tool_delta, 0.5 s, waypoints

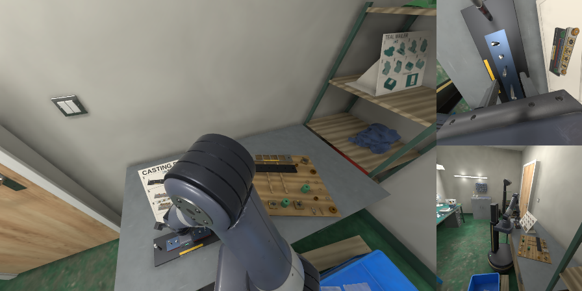R -126 702 167, 0 100 0, -34 0 94, 48. Base. Head 9 45. Camera 765, 0 71 71, 100 0 0

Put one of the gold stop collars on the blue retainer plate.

R400510431500500500500 B500500500
